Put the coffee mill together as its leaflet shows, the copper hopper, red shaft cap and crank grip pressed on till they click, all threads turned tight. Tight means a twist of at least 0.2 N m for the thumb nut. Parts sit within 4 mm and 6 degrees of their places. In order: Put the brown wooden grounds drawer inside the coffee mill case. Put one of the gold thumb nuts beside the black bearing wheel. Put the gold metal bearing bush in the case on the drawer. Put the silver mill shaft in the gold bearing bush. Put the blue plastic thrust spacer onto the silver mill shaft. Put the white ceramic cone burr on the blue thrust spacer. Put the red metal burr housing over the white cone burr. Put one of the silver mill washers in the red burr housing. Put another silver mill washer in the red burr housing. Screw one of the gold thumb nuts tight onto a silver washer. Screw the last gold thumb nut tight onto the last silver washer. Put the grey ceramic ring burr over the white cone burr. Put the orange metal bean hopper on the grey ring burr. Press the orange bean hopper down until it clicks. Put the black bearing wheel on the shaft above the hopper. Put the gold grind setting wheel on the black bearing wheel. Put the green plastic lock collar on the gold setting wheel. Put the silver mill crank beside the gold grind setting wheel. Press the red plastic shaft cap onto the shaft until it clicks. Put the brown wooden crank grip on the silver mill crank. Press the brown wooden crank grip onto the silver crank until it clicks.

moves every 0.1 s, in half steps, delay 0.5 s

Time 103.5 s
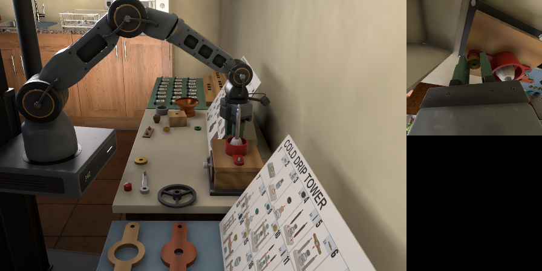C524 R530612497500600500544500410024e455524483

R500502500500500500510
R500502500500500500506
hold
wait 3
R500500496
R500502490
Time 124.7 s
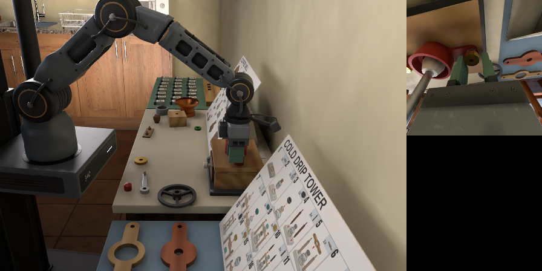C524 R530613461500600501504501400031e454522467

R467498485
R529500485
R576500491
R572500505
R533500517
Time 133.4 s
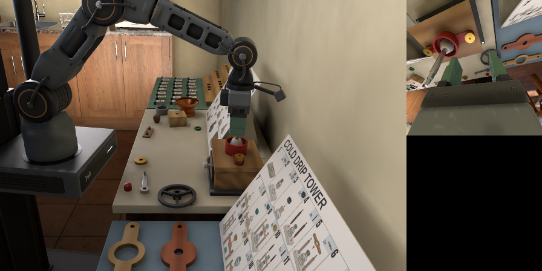C524 R527589460500600500489500401061e447516467

R445536623507532520500
R445538623509532520500
R445540625511534520500
R447540624511534518500
R447540624513534517500
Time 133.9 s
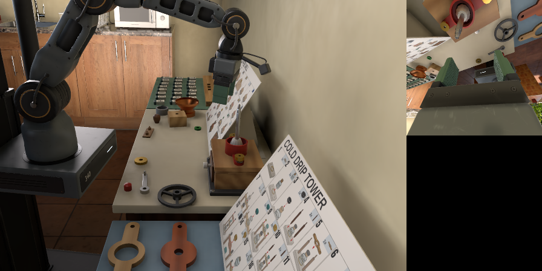C524 R517576481489599504470500405073e440510473

R445538625515532515500
R447538624515532515500
R447538624515532515500
R447540624517534513500
R447540624517534513500
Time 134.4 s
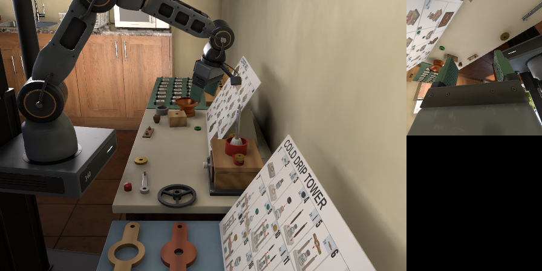C524 R503586512476596516444500417073e438510482

R449538624517534511500
R450538626519532511500
R449538624518532509500
R449538624518534509500
R451536624520534507500
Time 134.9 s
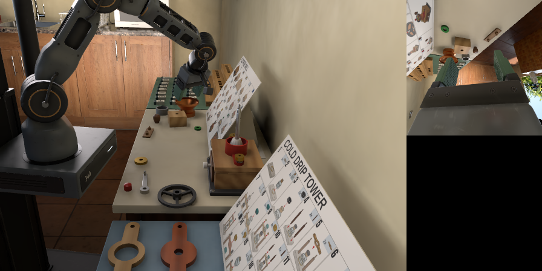C524 R489595544471589536422500437073e437511491

R451536624520534507500
R451540622520532505500
R451542620520532503500
R455546614520532503500
R460550602518528501500
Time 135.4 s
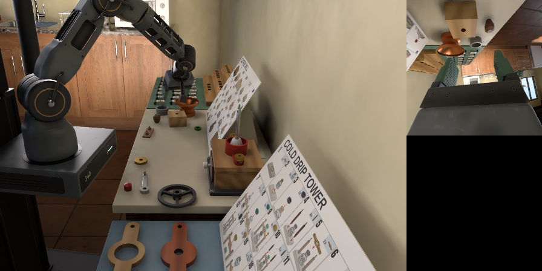C524 R476605576477580556408500462073e435514502

R473550571512520501500
R484544541506512500500
R495528516504508500500
hold
hold
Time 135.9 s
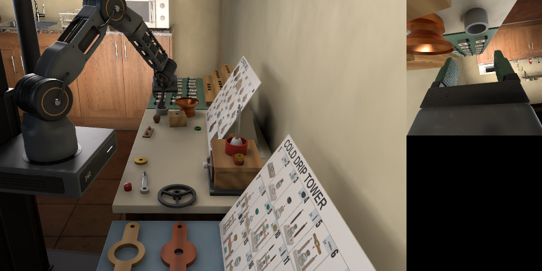C524 R464615606491568573401500489073e432522517

hold
R498520500
R498538500
R498544500
R500534500500500500460
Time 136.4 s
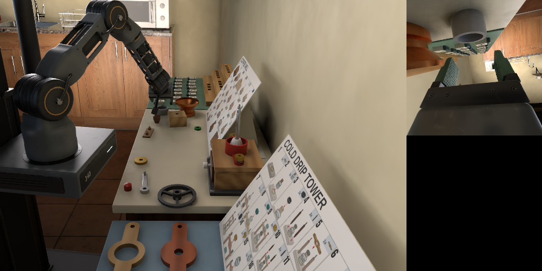C524 R461622614498564577400500497073e431529525

R500520500500500500460
R500508500500500500460
R500500500
hold
R500500500500500500460
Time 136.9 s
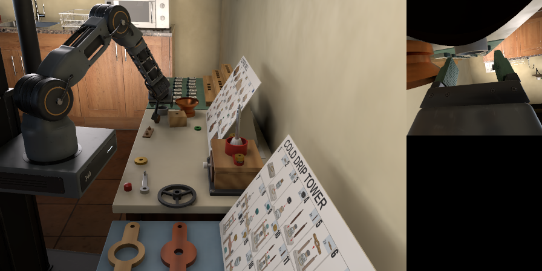C524 R460629614498564577400500497073e432532527

R500500500500500500460
R500500500500500500490
R500500500500500500490
R500500500500500500490
hold
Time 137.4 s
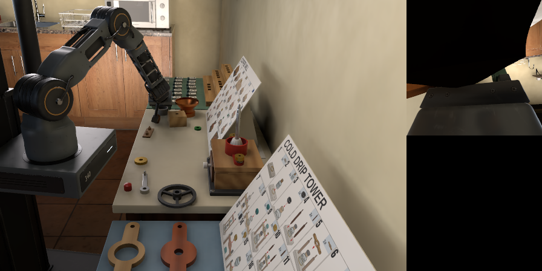C524 R460631614498564577400500497055e433534528

hold
R502478496
R505454488
R520432463500506500500
R535428434500510500500
R548430412500512500500
R554438400500514500500
R557446393500516500500
R559450389500518500500
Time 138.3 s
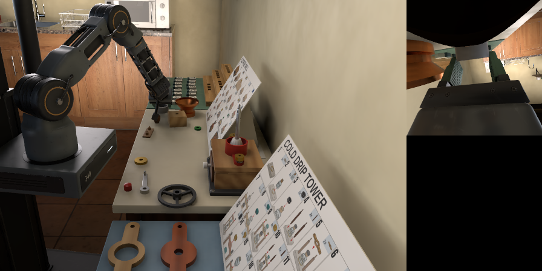C524 R461626613498564577400500497055e432531526

R559452387500518500500
R559454389498516500500
R561454389498516500500
R561454389500518500500
R559454387500518500500
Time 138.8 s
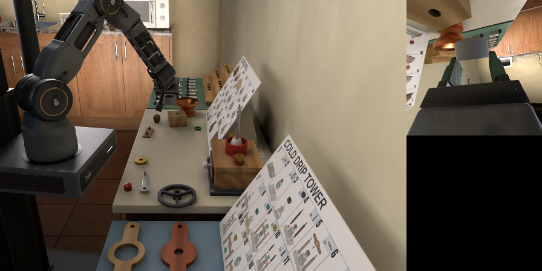C524 R473610591507564577400500508055e431516509

R559454387500516500500
R559452387500516500500
R561452387500518500500
R561452387498518500500
R561452387498518500500
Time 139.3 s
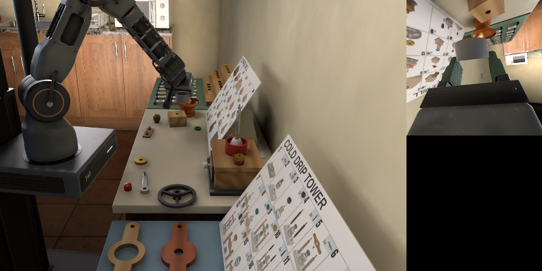C524 R488597563518564575403500523055e428507492

R559454387500518500500
R559452387500518500500
R561452387500516500500
R561452387500516500500
R561456387500518500500
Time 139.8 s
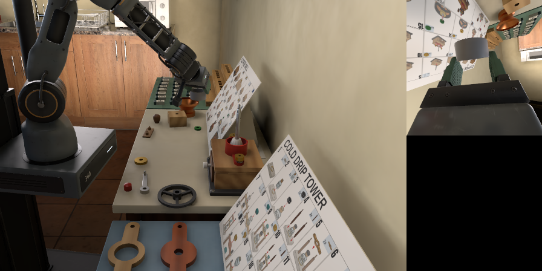C524 R504585534529564571407500537055e423503480

R559458387500518500500
R555474393500516500500
R550494406498514500500
R529532441498510500500
R509562476
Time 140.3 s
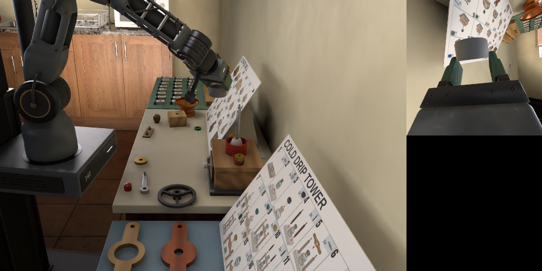C524 R519573505539564566414500551055e424503472

R498580494
R496580496
R496580494
R496576494
R496564496
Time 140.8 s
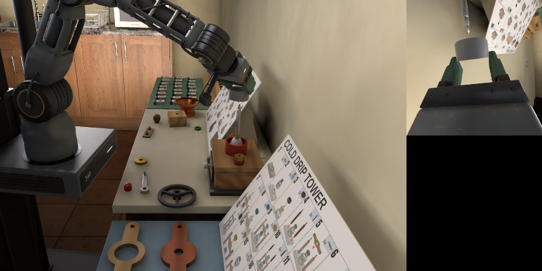C524 R532570481547565561421500561055e431506466

R496550496
R496526498
R498508498
R500500500
hold
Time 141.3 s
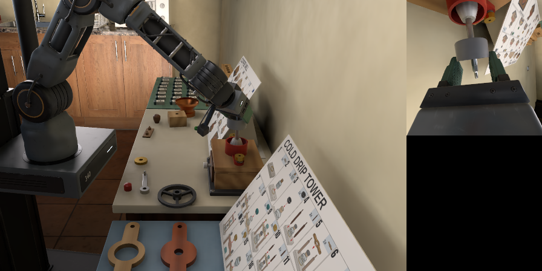C524 R531590480547564560421500562055e439510464

R502500502
R506502510
R513508515500500498500
R511512514
R504516506
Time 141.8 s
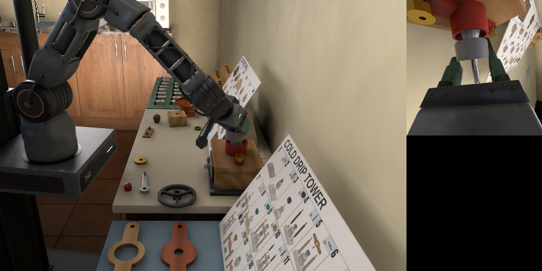C524 R531597479547565560421500562055e442512463

R500518500
R500520500
R500522500
R500524500
R500516500
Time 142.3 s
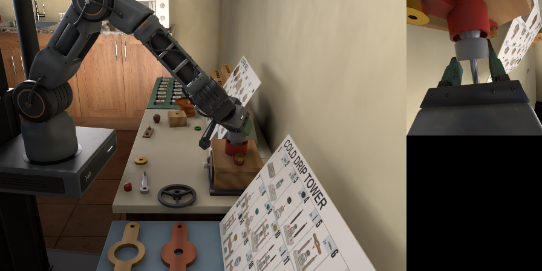C524 R533599482548564560421501562055e443513464

R500506500
hold
hold
R500500500500500500515
hold
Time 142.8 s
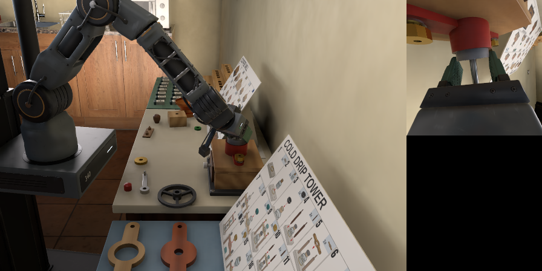C524 R532605482548564560421501562055e446516463

hold
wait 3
R494492492
R483478479
R472458465
R464442458
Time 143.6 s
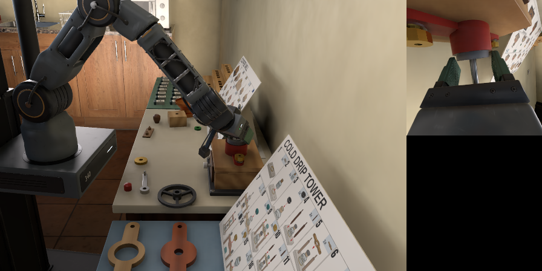C524 R532605482548564560421501562069e447516463

R469420467500500502460
R480394493498498502460
R483388531494492504460
R475404567490484508460
R466438596486478511466
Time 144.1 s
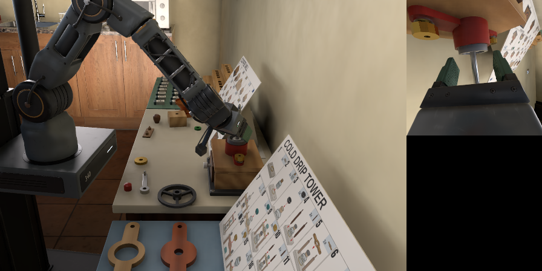C524 R529600478548564560421501562070e443513462

R459476614482474511500
R455506624480474511500
R453524624480472511500
R453530622480472509500
R455534622478472509500
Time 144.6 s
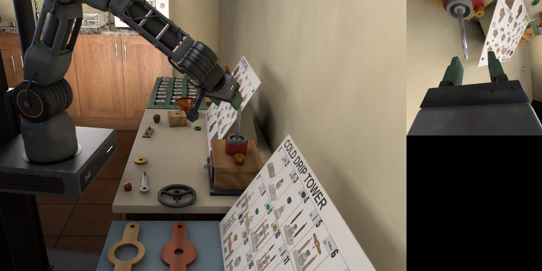C524 R523576480543568560418501557047e427504466

R455532622478472507500
R457532620478472507500
R455532620478472505500
R457532620478472505500
R457530620478472503500
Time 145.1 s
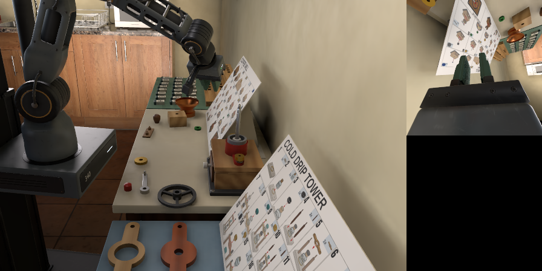C524 R511577511522581554407501536022e423502475

R457530620478474503500
R457530620480474501500
R457532620480472499500
R457532620478472499500
R459532620478474497500
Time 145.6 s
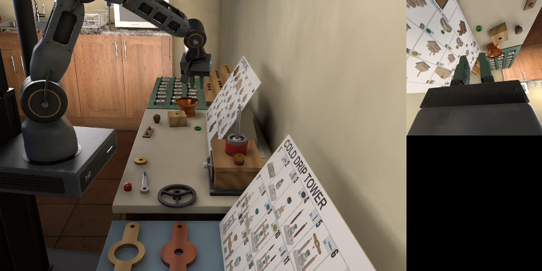C524 R499585542505592540401501512022e427505487

R461536618480474495500
R461544614480474495500
R465556604482476495500
R472570587486480495500
R481570561490486496500
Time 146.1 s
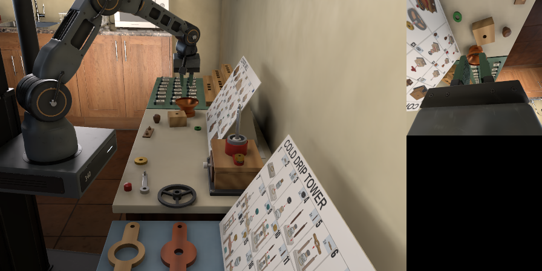C524 R487594573497598521401500487022e433515507

R489560531
R497538512500498500500
R502516502
hold
hold
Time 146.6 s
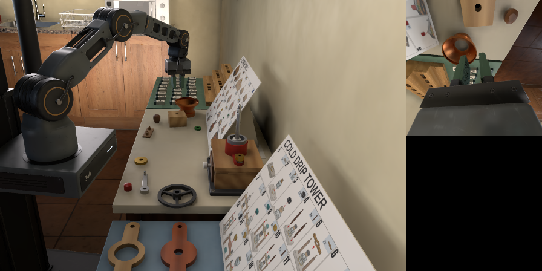C524 R478607601499600502406500466022e434537530

hold
hold
R500520498
R500540500
R498546500
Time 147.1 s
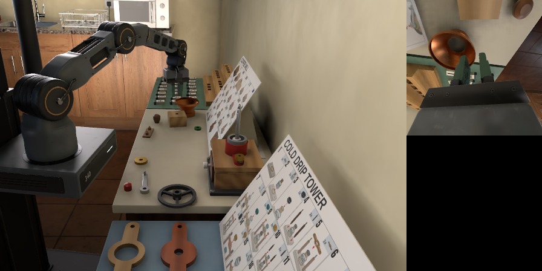C524 R476616606500600500407500463022e435546534

R500534500500500500478
R500520498
R500510500
hold
hold
hold
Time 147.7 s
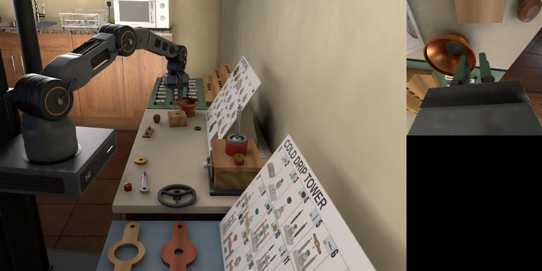C524 R476622606500600500407500463022e435548535

hold
hold
R500476498
R502450494
R509418478
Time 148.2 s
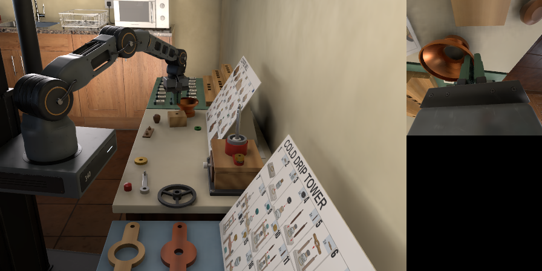C524 R476625605500600500407500463005e436549535

R516402455
R525400427
R528412407
R533430390
R537442382
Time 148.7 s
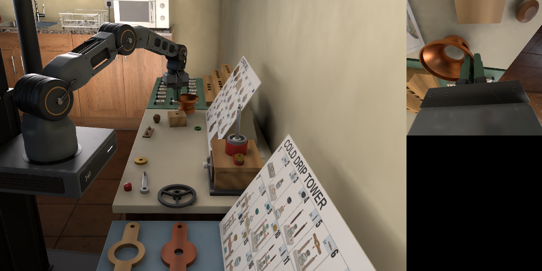C524 R476618605500600500407500463005e435547535

R539450378
R541452378
R541454378
R539454378
R539454378
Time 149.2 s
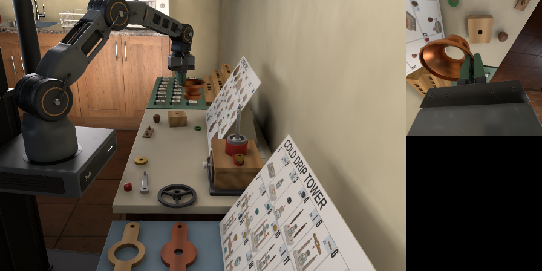C524 R484597583500600501407500463005e434526520

R539454376
R541456378
R541454376
R539454378
R539454378
